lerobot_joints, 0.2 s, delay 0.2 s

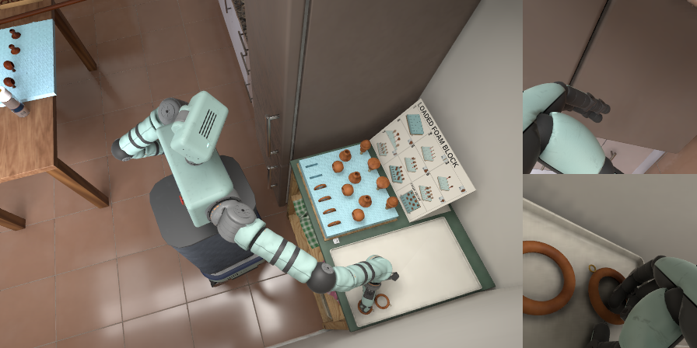R joints 59 74 -92 63 -128 94 -67, 381 -620 831, 1 0 -100, -70 -72 -1, 10, tips 15 23 90, 15 55 91, 5 36 62. L joints -57 17 0 109 6 0 -6, 82 384 692, 17 29 -94, -98 8 -16, 81, tips 13 10 103, 18 -89 104, 3 -90 105. Torso joints 286. Base. Camera 22 -555 2216, 15 39 -91, 90 -43 -3
{"right_j1.pos": 59.1, "right_j2.pos": 74.5, "right_j3.pos": -92.3, "right_j4.pos": 62.6, "right_j5.pos": -127.9, "right_j6.pos": 94.3, "right_j7.pos": -67.1, "right_grip.pos": 12, "right_thumb_x.pos": 14.5, "right_thumb_y.pos": 23.1, "right_thumb_z.pos": 90.2, "right_index_x.pos": 14.9, "right_index_y.pos": 55.2, "right_index_z.pos": 90.8, "right_middle_x.pos": 4.8, "right_middle_y.pos": 36.2, "right_middle_z.pos": 62.2, "left_j1.pos": -57.3, "left_j2.pos": 17.3, "left_j3.pos": 0.1, "left_j4.pos": 108.9, "left_j5.pos": 5.8, "left_j6.pos": -0.3, "left_j7.pos": -5.6, "left_grip.pos": 100, "left_thumb_x.pos": 12.8, "left_thumb_y.pos": 10.3, "left_thumb_z.pos": 103.3, "left_index_x.pos": 17.8, "left_index_y.pos": -89.0, "left_index_z.pos": 104.3, "left_middle_x.pos": 3.4, "left_middle_y.pos": -89.5, "left_middle_z.pos": 105.2, "t1.pos": 285.7, "forward.pos": 0.0, "left.pos": 0.0, "turn_left.pos": 0.0}

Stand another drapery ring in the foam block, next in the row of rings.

{"right_j1.pos": 58.9, "right_j2.pos": 74.4, "right_j3.pos": -92.3, "right_j4.pos": 62.5, "right_j5.pos": -127.8, "right_j6.pos": 94.1, "right_j7.pos": -67.1, "right_grip.pos": 4, "right_thumb_x.pos": 14.5, "right_thumb_y.pos": 28.1, "right_thumb_z.pos": 90.2, "right_index_x.pos": 14.9, "right_index_y.pos": 51.1, "right_index_z.pos": 91.8, "right_middle_x.pos": 4.7, "right_middle_y.pos": 36.3, "right_middle_z.pos": 62.4, "left_j1.pos": -57.3, "left_j2.pos": 17.3, "left_j3.pos": 0.1, "left_j4.pos": 109.0, "left_j5.pos": 5.8, "left_j6.pos": -0.4, "left_j7.pos": -5.6, "left_grip.pos": 100, "left_thumb_x.pos": 12.8, "left_thumb_y.pos": 10.3, "left_thumb_z.pos": 103.3, "left_index_x.pos": 17.8, "left_index_y.pos": -89.0, "left_index_z.pos": 104.3, "left_middle_x.pos": 3.4, "left_middle_y.pos": -89.5, "left_middle_z.pos": 105.3, "t1.pos": 285.6, "forward.pos": 0.0, "left.pos": 0.0, "turn_left.pos": 0.0}
